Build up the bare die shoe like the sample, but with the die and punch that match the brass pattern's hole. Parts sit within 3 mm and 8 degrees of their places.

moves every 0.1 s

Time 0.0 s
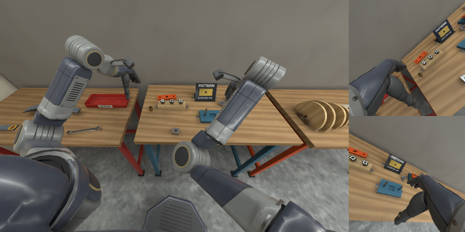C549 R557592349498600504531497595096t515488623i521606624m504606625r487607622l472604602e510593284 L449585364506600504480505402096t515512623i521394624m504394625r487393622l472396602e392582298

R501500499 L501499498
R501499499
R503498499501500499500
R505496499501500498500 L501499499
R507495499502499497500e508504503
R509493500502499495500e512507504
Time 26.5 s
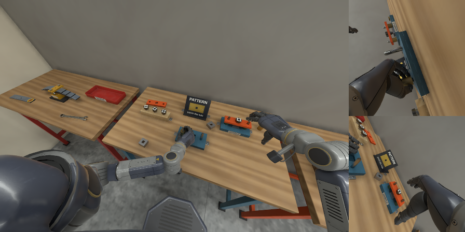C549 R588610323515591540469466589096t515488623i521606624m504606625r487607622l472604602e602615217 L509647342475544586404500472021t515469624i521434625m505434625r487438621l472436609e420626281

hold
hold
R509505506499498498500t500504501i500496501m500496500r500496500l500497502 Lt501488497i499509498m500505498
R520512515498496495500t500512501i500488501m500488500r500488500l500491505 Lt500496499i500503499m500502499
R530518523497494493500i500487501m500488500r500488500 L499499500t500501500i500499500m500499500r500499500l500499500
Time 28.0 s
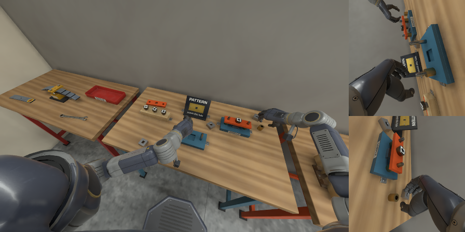C549 R632639355533590529436499577032t516526623i521571625m504575625r488578622l472580609e614598248 L504626343479557580406511468041t515481624i521425625m504425625r487425621l472422609e417624282

R501504501 L453479510488494483500
R498500498500500499500 L449487510487493483500
L449492511486493483500
R499500499 L449494512486493483500
L449494512486492484500
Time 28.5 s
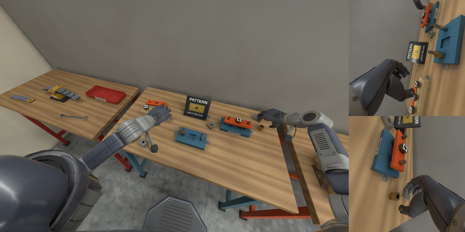C549 R633641355534589529435500576045t515517624i521577626m504578626r488578622l472580609e614598249 L478620349493579561418530451041t515481624i521425625m504425625r487425621l472422609e398615270

L451495511486492486500
L456495509487493487500
L466496507490494490500
L477497504493496493500
R500499499 L489498501
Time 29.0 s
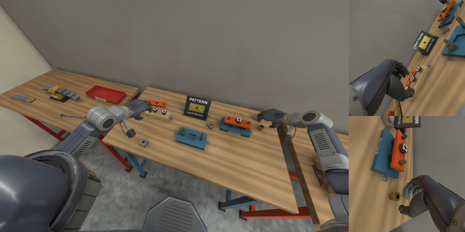C549 R633641356534589529435500576046t515517624i521577626m504578626r488578622l472580609e614598249 L458618353505590543431534436041t515481624i521425625m504425625r487425621l472422609e387605261

L497499500499499499500
hold
hold
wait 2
R499499499 L500500498
L500501498
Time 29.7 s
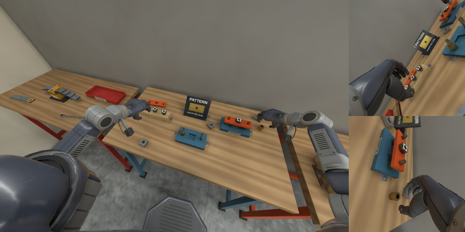C549 R633641356534589529435500576046t515517624i521577626m504578626r488578622l472580609e614598249 L457618354505591542432534435041t515481624i521425625m504425625r487425621l472422609e387605261

R499499499
hold
hold
R499509499
R498519499
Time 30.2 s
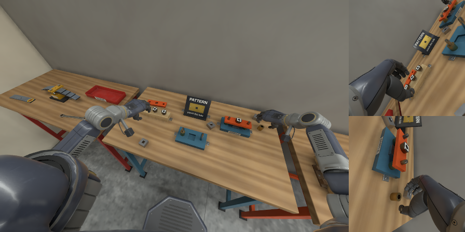C549 R633644356534590529435500576046t515517624i521577626m504578626r488578622l472580609e613599249 L457618353505591542432534435041t515481624i521425625m504425625r487425621l472422609e387605261

R498523499
R499521499e496506501
R500513499
R500504498
hold
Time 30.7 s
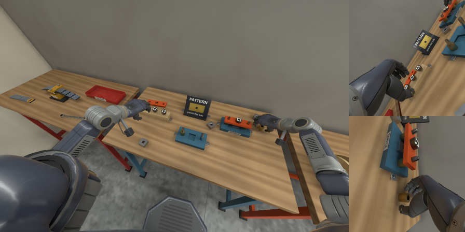C549 R632651355534589529435500576046t515517624i521577626m504578626r488578622l472580609e611601249 L457618353505591542432534435041t515481624i521425625m504425625r487425621l472422609e387605261

hold
hold
Rt500509500i500491500m500491500r500491500l500492500
Rt500512500i500487500m500487500r500488500l500488500
Rt500512500i500487500m500487500r500488500l500488500
Rt500511500m500494500r500492500l500489500
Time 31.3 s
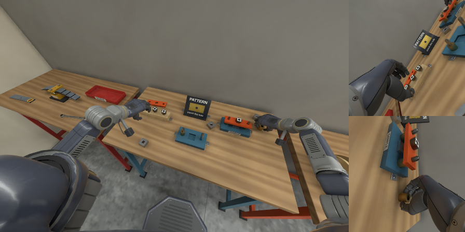C549 R632651355534589529435500576027t515526625i521567626m504568626r488568622l472571609e611601249 L457618353505591542432534435041t515481624i521425625m504425625r487425621l472422609e387605261

Rt500499500i500500499m500494500r500494500l500495500
Rt500503499i500496499m500498499r500494500l501494500
Rt501509497i500492498m500496498
Rt501517495i500490498
R500491499500499500500m500496498l500499500
